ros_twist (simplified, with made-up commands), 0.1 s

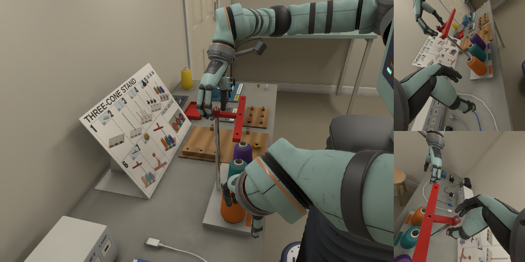R 458 108 285, -10 7 -99, 43 90 3, 40, tips 13 13 105, 20 65 105, 6 66 105. L 360 323 202, 0 0 -100, -65 76 0, 62, tips 13 -2 105, 20 -77 106, 5 -76 105. Base. Camera 325 627 587, 28 -78 -55, -95 -29 -7

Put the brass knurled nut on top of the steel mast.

right_twist: {linear: {x: 0.000, y: -0.005, z: 0.028}, angular: {x: 0.00, y: 0.00, z: 0.00}}
right_gripper: {position: 0.040}
right_thumb: {thumb_x: 0.000, thumb_y: 0.000, thumb_z: 0.000}
right_index: {index_x: 0.000, index_y: 0.000, index_z: 0.000}
right_middle: {middle_x: 0.000, middle_y: 0.000, middle_z: 0.000}
left_twist: {linear: {x: 0.000, y: 0.000, z: 0.000}, angular: {x: 0.00, y: 0.00, z: 0.00}}
left_gripper: {position: 0.062}
left_thumb: {thumb_x: 0.000, thumb_y: 0.000, thumb_z: 0.000}
left_index: {index_x: 0.000, index_y: 0.000, index_z: 0.000}
left_middle: {middle_x: 0.000, middle_y: 0.000, middle_z: 0.000}
cmd_vel: {linear: {x: 0.000, y: 0.000}, angular: {z: 0.00}}
